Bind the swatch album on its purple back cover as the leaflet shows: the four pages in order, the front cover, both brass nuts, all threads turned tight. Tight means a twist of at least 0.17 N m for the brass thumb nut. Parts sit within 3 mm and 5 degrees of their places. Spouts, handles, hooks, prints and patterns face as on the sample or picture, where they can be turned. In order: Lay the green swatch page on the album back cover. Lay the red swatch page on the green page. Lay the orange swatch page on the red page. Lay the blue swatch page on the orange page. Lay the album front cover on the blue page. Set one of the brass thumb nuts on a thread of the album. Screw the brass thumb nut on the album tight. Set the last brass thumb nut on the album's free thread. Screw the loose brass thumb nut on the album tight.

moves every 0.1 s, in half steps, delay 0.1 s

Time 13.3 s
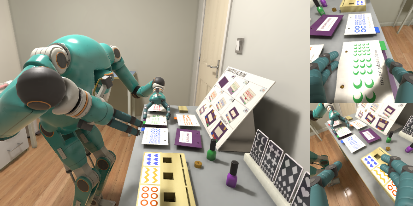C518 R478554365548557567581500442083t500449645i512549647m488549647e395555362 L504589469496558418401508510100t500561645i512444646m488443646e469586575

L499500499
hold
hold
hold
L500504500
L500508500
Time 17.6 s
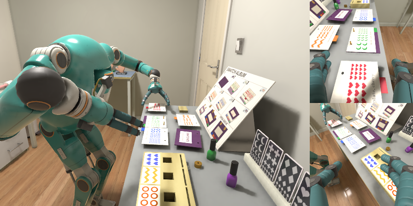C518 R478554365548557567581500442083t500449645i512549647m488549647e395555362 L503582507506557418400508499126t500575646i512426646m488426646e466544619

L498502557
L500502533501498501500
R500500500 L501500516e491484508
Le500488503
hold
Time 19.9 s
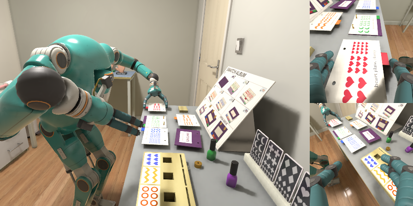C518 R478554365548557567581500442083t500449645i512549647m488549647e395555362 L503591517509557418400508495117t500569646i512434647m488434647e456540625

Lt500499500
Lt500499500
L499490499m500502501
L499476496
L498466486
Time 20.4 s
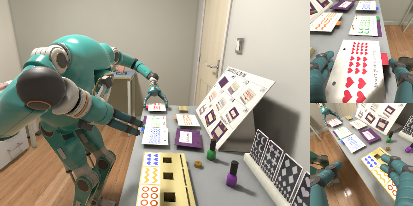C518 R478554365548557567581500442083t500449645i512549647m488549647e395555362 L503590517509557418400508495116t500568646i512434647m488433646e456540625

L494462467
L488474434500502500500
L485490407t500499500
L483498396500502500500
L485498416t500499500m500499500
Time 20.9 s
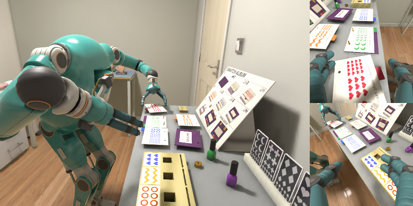C518 R478554365548557567581500442083t500449645i512549647m488549647e395555362 L500583500508557418400508496115t500567646i512434647m488435647e466542619

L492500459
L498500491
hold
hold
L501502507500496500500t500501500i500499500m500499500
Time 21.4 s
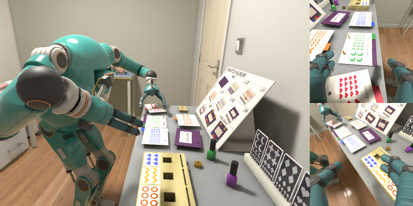C518 R478553365548557567581500442083t500449645i512549647m488549647e395555362 L498583492507557418400508497115t500566646i512434647m488434647e472552611

L501502518500492500500t500505500i500496500m500496500
L501502537500486500500t500508500i500493500m500494500
L502502558500478500500t500507500i500494500m500494500
L503502568500474500500i500496500
L503504568500474500500m500499500
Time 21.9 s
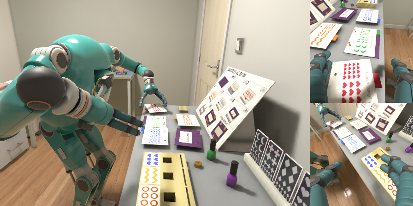C518 R478554365548557567581500442083t500449645i512549647m488549647e395555362 L499583502518557420402508483126t500574646i512427647m488427647e465548618

L502504555500480500500
L501502537500486500500
L502500517500492500500
L500500506
hold
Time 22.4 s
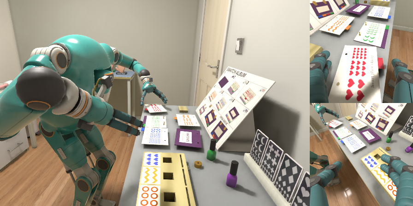C518 R478554365548557567581500442083t500449645i512549647m488549647e395555362 L500584513529557423405508470126t500575646i512426647m488426647e453541626

hold
L503506500t500499500i500502500m500501500
L503514500i500501500
L503524500500498500500
L503530500t500499500
L500526500i500501500
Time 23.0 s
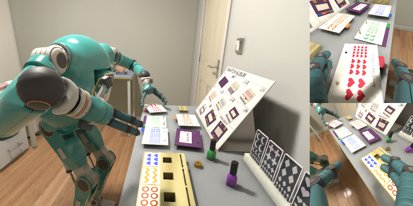C518 R478554365548557567581500442083t500449645i512549647m488549647e395555362 L500587513529557423405508469126t500574646i512427647m488428647e452543625

L500516500t500498500i500502500m500502500
L500508500t500499500i500501500m500500499
Li500501500m500501500
Lt500499500m500499500
Lt500497500i500502500m500503500
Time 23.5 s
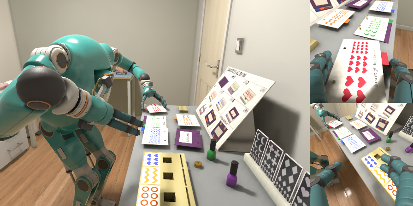C518 R478554365548557567581500442083t500449645i512549647m488549647e395555362 L500591513530557424405508469124t500571646i512430647m488429647e451546625

Lt500496500i500504500m500504500
Lt500496500
Li500503499m500503499
Lt500501500i500499500m500499500
Lt500501500i500499500m500501500
Lt500499500
Li500501500
hold
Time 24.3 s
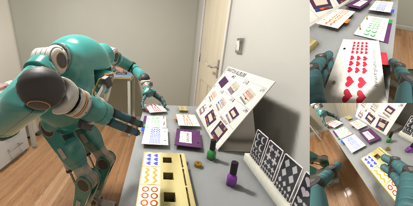C518 R478554365548557567581500442083t500449645i512549647m488549647e395555362 L500591513530557424405508469118t500568646i512433647m488433647e451546625

hold
L500490500
L500478497
L499468490500502500500
L498462474500506500500
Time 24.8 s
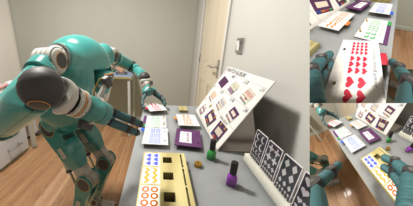C518 R478554365548557567581500442083t500449645i512549647m488549647e395555362 L500587512530557424405508469117t500567646i512434647m488433647e452545625

L494472443500512500500
L491488416499516501500
L490496401499520501500
L488500399500520500500
L487500400500520500500
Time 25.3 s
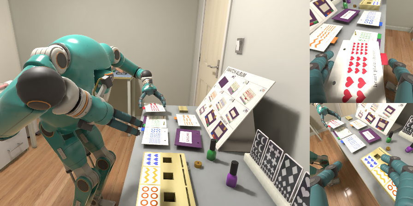C518 R478554365548557567581500442083t500449645i512549647m488549647e395555362 L498583493519557420402507482117t500567646i512434647m488433647e465556614

L488500402500520500500
L491502416500516500500
L491508435500512500500
L494514464500508500500
L499518487
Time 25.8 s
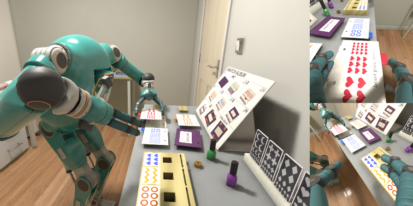C518 R478554365548557567581500442083t500449645i512549647m488549647e395555362 L494584470506557418400507497117t500567646i512434647m488433647e480568591

hold
hold
hold
L506502500
L514506501
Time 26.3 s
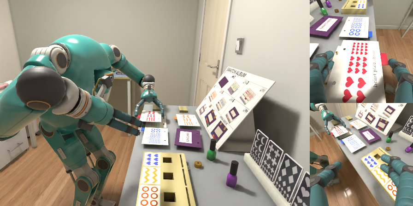C518 R478554365548557567581500442083t500449645i512549647m488549647e395555362 L494586469506557418400507498117t500567646i512434647m488433647e480569590

L523508501
L528508501
L525508501
L517506501
L508504500
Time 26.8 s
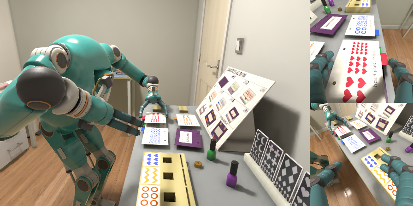C518 R478554365548557567581500442083t500449645i512549647m488549647e395555362 L501588470506557418400507498117t500567646i512434647m488433647e481568590

L501504499
L499506499
L499508501
L500510500
L500510500
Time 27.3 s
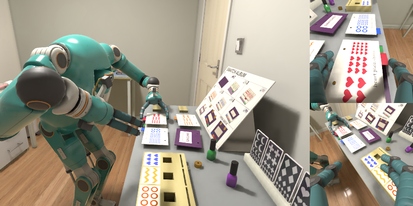C518 R478554365548557567581500442083t500449645i512549647m488549647e395555362 L501589470506557418400507498117t500567646i512434647m488433647e481568590

L500506500
hold
hold
L500504500500502500500
L500508500
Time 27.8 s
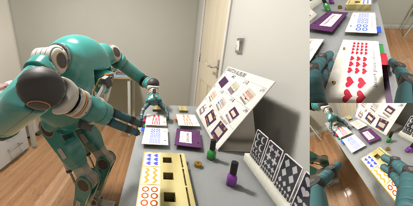C518 R478554365548557567581500442083t500449645i512549647m488549647e395555362 L501591470506557418400507498117t500567646i512434647m488433647e481568590

L501510499
L500508497
L499504499
L500502500t500501500i500499500m500499500
Lt500503500i500497500m500497500
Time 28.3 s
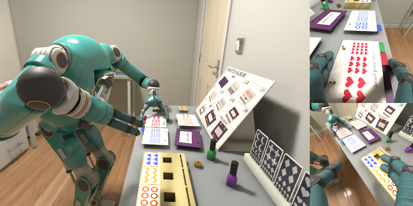C518 R478554365548557567581500442083t500449645i512549647m488549647e395555362 L501593469505557418400507499117t500567646i512434647m488433647e480569590

Lt500504500i500496500m500496500
hold
Lt500502500
Li500499500
Lt500501500
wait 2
L500488500t500502500i500498500m500498500
L501472501
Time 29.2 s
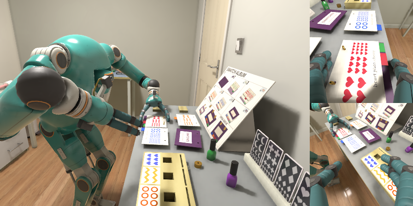C518 R478554365548557567581500442083t500449645i512549647m488549647e395555362 L501593469505557418400507499126t500573646i512429647m488428647e480569590

L511454500500502500500
L525446501500504500500
L558464501500510500500
L592486502500514500500
L612496503500516500500
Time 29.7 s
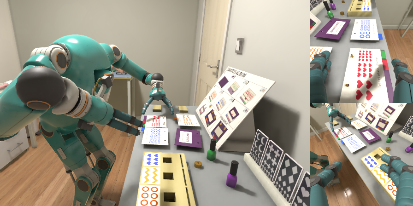C518 R478553365548557567581500442083t500449645i512549647m488549647e395555362 L508582470502557418400507503126t500575645i512427647m488426646e487562589

L615500503500516500500
L603502503499514499500
L589502502499512499500
L565502503500510500500
L540502502
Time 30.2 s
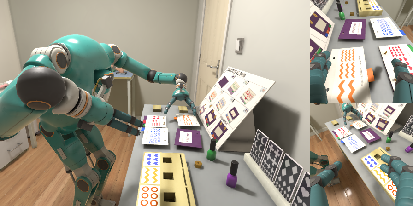C518 R478554365548557567581500442083t500449645i512549647m488549647e395555362 L536582470491557418402507516126t500575646i512427647m488426646e496557578

L518502502
L506500500501500499500
hold
hold
L500508500t500497500i500503500m500503500
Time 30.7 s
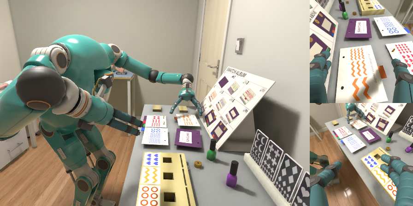C518 R478553365548557567581500442083t500449645i512549647m488549647e395555362 L541582470489557419402508519126t500575646i512427647m488426646e498555574

L501516499t500499500i500501500m500501500
L501528499t500498500i500502500m500502500
L501534499500498500500
L501530499i500499500
L500520500t500499500i500501500m500501500
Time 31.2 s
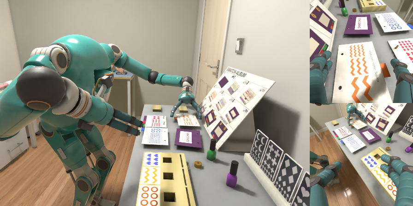C518 R478554365548557567581500442083t500449645i512549647m488549647e395555362 L542587470489557419402508518126t500572646i512429647m488429647e497558573

L500510500i500501500
Li500501500
Lm500499500
Lt500496500i500504500m500505500
L500500500m500505500
Lt500496500i500504500
Lt500501500i500499500m500499500
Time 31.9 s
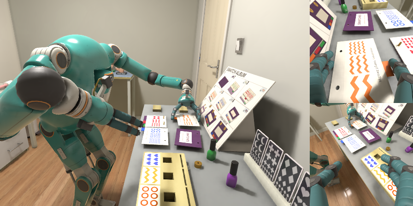C518 R478554365548557567581500442083t500449645i512549647m488549647e395555362 L542590470489557419402508518117t500568646i512434647m488434647e497559572

Lt500501500
Lt500499500i500499499m500501500
Li500501500
hold
hold
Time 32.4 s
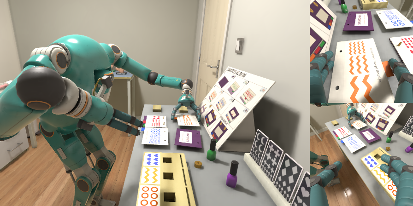C518 R478554365548557567581500442083t500449645i512549647m488549647e395555362 L542590470489557419402508518117t500568646i512433647m488433646e497559572

L500488500
L497476500m500502501
L486464499
L467462500
L435474500m500501500
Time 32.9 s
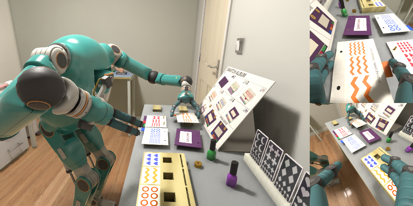C518 R478554365548557567581500442083t500449645i512549647m488549647e395555362 L540584470490557419402508518117t500568646i512434647m488433647e497557574

L405490500
L394498500
L392500501
L394500500t500499500
L397500500
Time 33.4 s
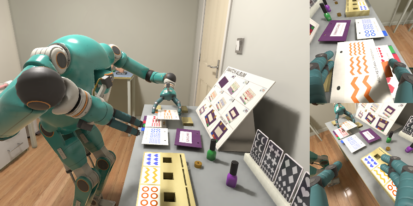C518 R478554365548557567581500442083t500449645i512549647m488549647e395555362 L513582470490558419402508518117t500568646i512434647m488433646e492558586

L408504501
L425508501
L456514500
L486520499500502500500
L499514499
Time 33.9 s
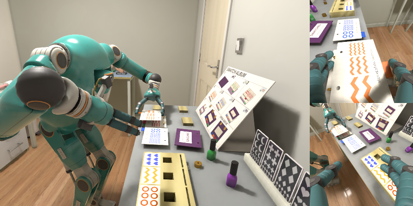C518 R478554365548557567581500442083t500449645i512549647m488549647e395555362 L494585470490557419402508518117t500567645i512434647m488433646e486561591

L500504500
L500500500
hold
hold
L507500499
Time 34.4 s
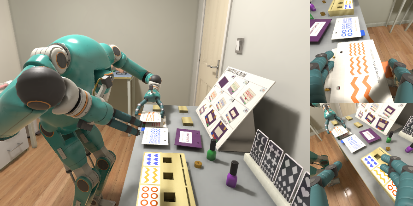C518 R478554365548557567581500442083t500449645i512549647m488549647e395555362 L494586470489557419402508519117t500567645i512434647m488433646e486561591

L514502498
L523504498
L530506497501498501500
L527506497
L518504499
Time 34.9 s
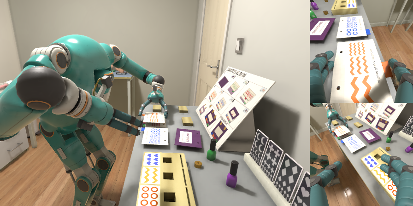C518 R478554365548557567581500442083t500449645i512549647m488549647e395555362 L500587470489558419402507518117t500567645i512434647m488433646e487561590

L508502500
L503504500
L500506500
L500510500
L500510500
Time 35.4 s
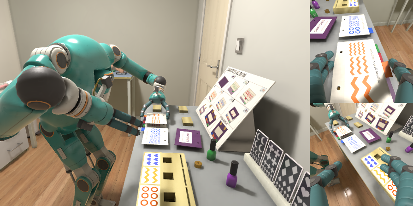C518 R478554365548557567581500442083t500449645i512549647m488549647e395555362 L502588470489558419402507518117t500567645i512434647m488433646e487561589

L500510500
hold
L500504500
hold
hold
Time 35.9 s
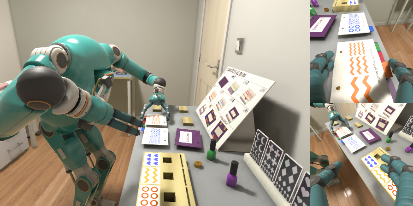C518 R478554365548557567581500442083t500449645i512549647m488549647e395555362 L502590470489558419402507518117t500567645i512434647m488433646e487562589

L500502500
L499506501501500499500
L499508501
L499508501
hold
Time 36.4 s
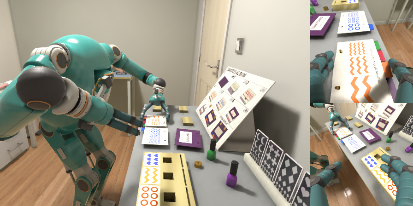C518 R478554365548557567581500442083t500449645i512549647m488549647e395555362 L501591470490559420402508518117t500567645i512434647m488433646e487562589

Lt500501500i500499500m500499500
Lt500503500i500497500m500497500
Lt500504500i500496500m500496500
Lt500504500m500496500
Li500498500
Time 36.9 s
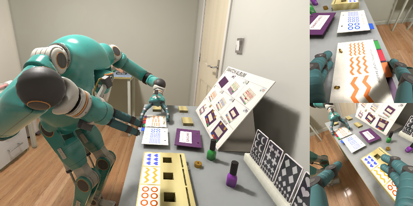C518 R478554365548557567581500442083t500449645i512549647m488549647e395555362 L501592470490558420402508518125t500572645i512429647m488429646e486562589

hold
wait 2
L500490500t500494500i500504500m500506500
L501478499
L502462493i500504500
L499454482t500498501m500502501
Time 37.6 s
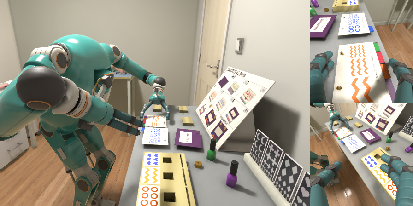C518 R478554365548557567581500442083t500449645i512549647m488549647e395555362 L501588470490558420402508518117t500567645i512432647m488433646e487562589

L500464453500498500500t500491503i500507502m500507502
L502480425500496500500t500499501i500501500m500503501
L501494407499496499500t500494501i500505501m500507501
L501500398499494499500t500505498i500498499m500496499
L501502398t500504498m500496499
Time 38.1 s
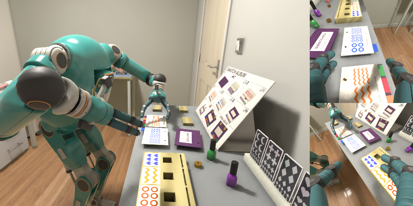C518 R478554365548557567581500442083t500449645i512549647m488549647e395555362 L502582452492558419402508516106t500562647i512437648m488439648e494562575

L501502401499494499500
L501502412
L500502426500496500500e497510426
L501500448e495508447
L498500469499498499500e497502470
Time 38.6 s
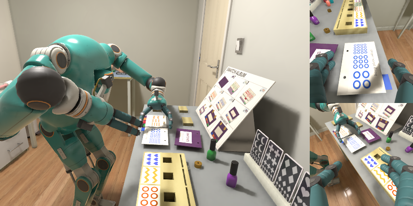C518 R478554365548557567581500442083t500449645i512549647m488549647e395555362 L501582428495558419401508512115t500567645i512435647m488435647e496565550

L501500486499498499500
hold
hold
hold
L501506501t500497500i500502499m500502499
L501516501t500496501i500499500m500501500
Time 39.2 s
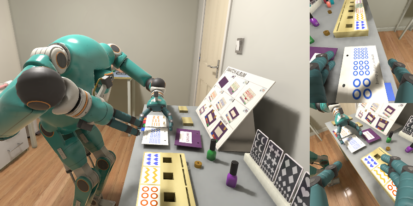C518 R478554365548557567581500442083t500449645i512549647m488549647e395555362 L502582425496558418401509511115t500567645i512435647m488435647e496565546

L503528500t500498500i500502500m500502500
L503534500499498501500t500499500i500501500m500500501
L500530500i500501500
L500520500
L500508500
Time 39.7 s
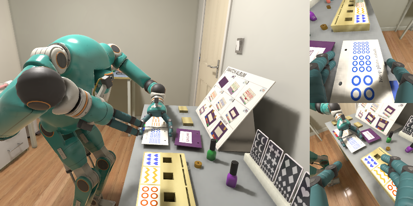C518 R478554365548557567581500442083t500449645i512549647m488549647e395555362 L502590425496557418401508510110t500563646i512437647m488436647e494568547

Lm500500499
hold
L500500500t500498500i500503500m500501499
Lt500496500i500504500m500504500
Li500504500m500505500
Lt500497500i500504500m500505500
Lt500501500i500501500m500501500
Lt500501500
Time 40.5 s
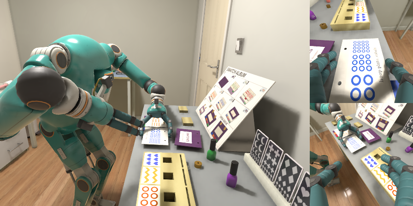C518 R478554365548557567581500442083t500449645i512549647m488549647e395555362 L502591425497557418401508510102t500560646i512440647m488440647e493569547

Lt500499500
Lt500499500i500501500m500501500
hold
hold
L500490500t500499500
L500476503m500501500
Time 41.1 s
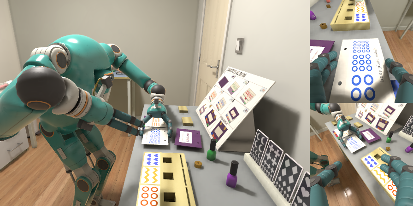C518 R478554365548557567581500442083t500449645i512549647m488549647e395555362 L502590425496557418401508510102t500560646i512442647m488441646e493569547

L498464513
L497462530m500502500
L493474561i500501500
L489490589
L486498603500500500500
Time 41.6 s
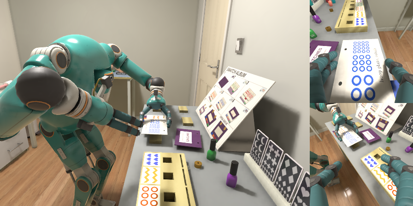C518 R478554365548557567581500442083t500449645i512549647m488549647e395555362 L501582435497557418401508510101t500560645i512442647m488441646e495566553

L484500604
L485500601500500500500
L486502600
L488504587
L490506569
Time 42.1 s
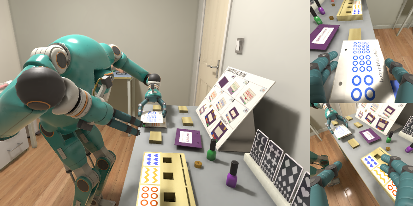C518 R478553365548557567581500442083t500449645i512549647m488549647e395555362 L497583463497557418401509509101t500560645i512442647m488441646e489564582

L493514539
L499518514
L501514501
hold
hold
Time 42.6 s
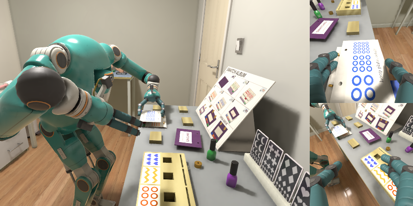C518 R478554365548557567581500442083t500449645i512549647m488549647e395555362 L496586471497557418401508509101t500560645i512442647m488441646e485562592

hold
L506502500
L514504501
L524506500
L530510500500498500500
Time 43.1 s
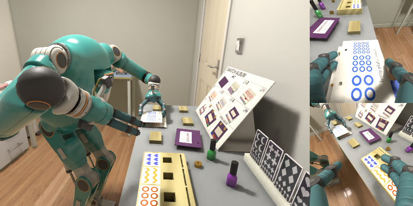C518 R478554365548557567581500442083t500449645i512549647m488549647e395555362 L498586471497557418401508509101t500560645i512442647m488441646e485562592

L524508500
L517506501
L508504500
L503504500
L500504500
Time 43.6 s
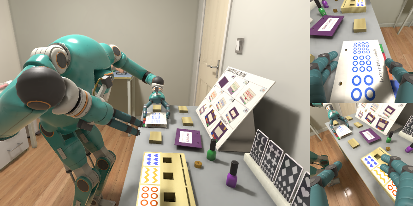C518 R478554365548557567581500442083t500449645i512549647m488549647e395555362 L503588471498557418401509509101t500560645i512442647m488441646e486561591

L500508500
L500510500
L499510499
hold
L500502500
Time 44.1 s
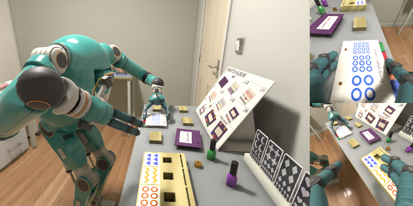C518 R478554365548557567581500442083t500449645i512549647m488549647e395555362 L503590470498557418401509509101t500560645i512442647m488441646e485562591

hold
hold
L500502500500502500500
L500504500m500501500
hold
